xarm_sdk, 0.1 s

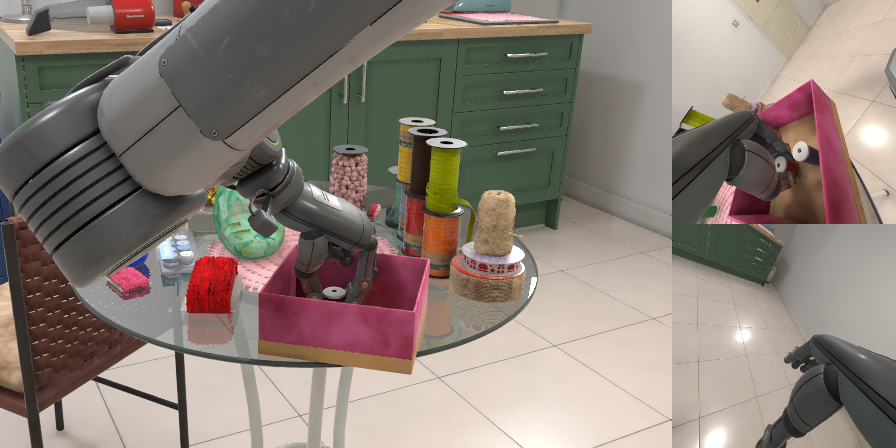R 687 -495 253, 0 0 -100, 100 0 0, 114, tips 18 -13 147, 25 124 148, 5 125 149, -15 125 145, -33 123 122. L 498 562 35, 21 9 -97, -52 85 -3, 9, tips 18 -40 148, 28 -68 150, 8 -67 150, -12 -50 67, -26 -50 61. Camera -328 319 452, 90 27 -35, 29 -96 3
right.set_servo_cartesian([687.3, -494.5, 252.9, -179.9, 0.1, 90.0])
right.set_gripper_position(850)
right.move_thumb(17.7, -12.6, 147.0)
right.move_index(25.1, 124.1, 148.4)
right.move_middle(4.7, 124.6, 149.1)
right.move_ring(-14.9, 125.1, 144.7)
right.move_little(-33.4, 122.9, 122.4)
left.set_servo_cartesian([498.4, 562.1, 34.7, -178.1, 13.1, -148.0])
left.set_gripper_position(71)
left.move_thumb(17.6, -40.5, 148.4)
left.move_index(28.4, -68.3, 149.7)
left.move_middle(7.6, -67.3, 149.7)
left.move_ring(-12.3, -50.4, 66.9)
left.move_little(-26.2, -49.8, 60.5)

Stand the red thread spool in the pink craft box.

right.set_servo_cartesian([687.4, -494.3, 253.0, -179.9, 0.0, 90.0])
left.set_servo_cartesian([497.9, 562.7, 36.6, -178.1, 13.1, -148.0])
left.set_gripper_position(78)
left.move_thumb(17.7, -40.2, 148.1)
left.move_index(28.3, -69.0, 149.6)
left.move_middle(7.6, -67.9, 149.3)
left.move_ring(-12.1, -50.0, 67.2)
left.move_little(-25.6, -49.5, 60.6)
